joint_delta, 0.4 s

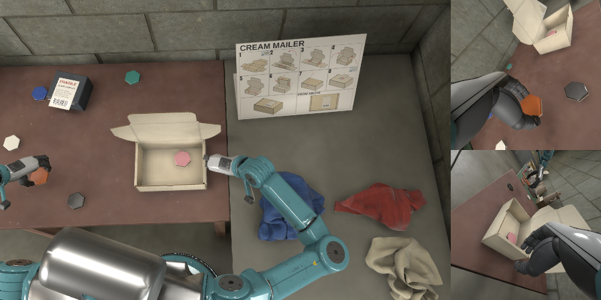R joints 46 57 -44 118 78 -56 -39, 465 -184 142, 31 4 -95, 18 98 10, 29, tips 15 25 124, 21 69 126, 4 69 126. L joints 25 99 -43 118 99 -28 -21, 394 391 118, 0 0 -100, -81 58 0, 48, tips 15 -15 124, 21 -77 125, 4 -78 125. Torso joints 292. Base. Camera 96 -231 1384, 32 3 -95, 7 -100 0

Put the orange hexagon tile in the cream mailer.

R500500500500501501499500t500500500i500500500m500500500 L550288577541296289623485t501483497i500510498m500506499 B500500500
